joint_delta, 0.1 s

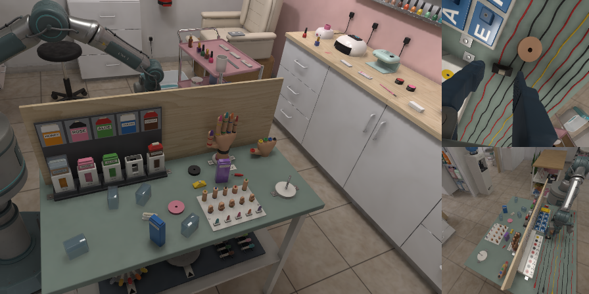R joints 14 54 72 4 54 -19, 689 -150 66, -1 6 -100, -5 100 6, 56. Torso joints 157. Base. Camera 214 -1207 878, 50 59 -63, 82 -57 12

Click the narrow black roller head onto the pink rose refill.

R500527490501484503500 B500500500
